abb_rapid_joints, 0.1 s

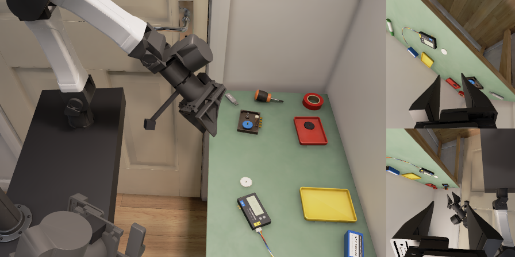R joints 40 -51 147 26 74 -10, 222 -113 993, 44 73 -52, -86 52 0, 75. L joints 8 -7 137 10 83 49, 398 199 910, 62 -21 -76, -43 71 -55, 48. Camera 326 -362 1556, 4 66 -75, 100 -6 1
T_ROB_R: MoveAbsJ [39.6,-50.6,147.1,26.4,73.5,-10.2], vmax, fine, tool0;
T_ROB_R: g_MoveTo 75.0;
T_ROB_L: MoveAbsJ [8.0,-6.8,136.7,9.7,83.1,49.4], vmax, fine, tool0;
T_ROB_L: g_MoveTo 48.1;

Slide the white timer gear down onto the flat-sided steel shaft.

T_ROB_L: MoveAbsJ [10.3,0.2,132.2,6.9,82.1,38.2], vmax, fine, tool0;
